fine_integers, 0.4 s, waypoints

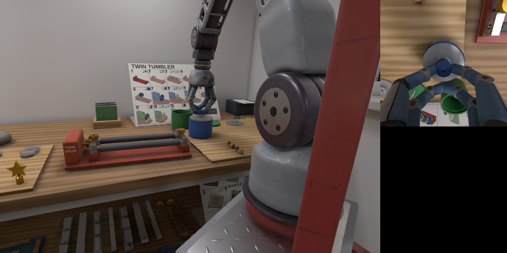R 706 -263 109, 5 -3 -100, 52 86 0, 21, tips 19 -18 145, 18 19 146, -18 5 140, -18 -4 140. Base. Camera 205 420 290, 60 -75 -28, -78 -63 3
70630,-26349,10926,8266,29694,-228,2103,1866,-1761,14535,1842,1942,14560,-1842,477,14020,-1842,-440,14045,0,0,0

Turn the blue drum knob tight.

69467,-27211,10726,19615,23942,-683,603,1876,1326,12944,1842,-2355,11967,-1842,-2207,12273,-1842,2260,12254,1,-1,1
